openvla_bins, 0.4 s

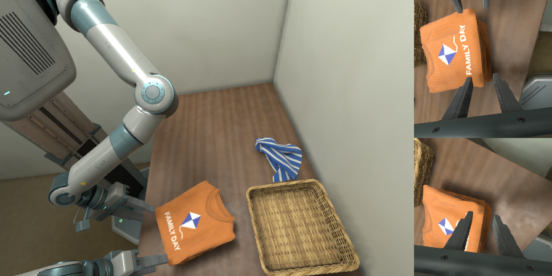R -149 377 554, 52 36 77, -75 63 21, 43. L -214 265 648, 60 51 62, -75 63 21, 43. Base. Camera 764, -12 -61 -79

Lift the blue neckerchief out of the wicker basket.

120 119 112 126 127 129 91 119 119 112 126 127 130 86 128 128 128
